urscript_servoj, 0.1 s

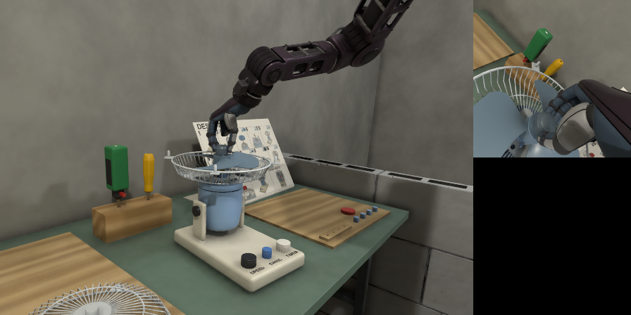R joints 34 52 -70 111 15 -66 77, 442 -192 241, -3 2 -100, 99 -15 -3, 21, tips 12 23 104, 19 57 105, 4 55 104, -9 35 47, -18 35 43. Torso joints 912. Base. Camera 92 446 363, 43 -88 -20, -89 -45 4
servoj([0.5904, 0.9126, -1.2160, 1.9451, 0.2645, -1.1518, 1.3460])
rq_move(190)
set_thumb([0.012, 0.023, 0.104])
set_index([0.019, 0.057, 0.105])
set_middle([0.004, 0.055, 0.104])
set_ring([-0.009, 0.035, 0.047])
set_little([-0.018, 0.035, 0.043])
set_torso([0.912])
set_base([0.000, 0.000, 0.0000])

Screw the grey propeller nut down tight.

servoj([0.5923, 0.9030, -1.2194, 1.9484, 0.2393, -1.1585, 1.3433])
rq_move(232)
set_thumb([0.012, 0.025, 0.104])
set_middle([0.004, 0.054, 0.104])
set_little([-0.018, 0.034, 0.043])
set_base([0.000, 0.000, 0.0001])
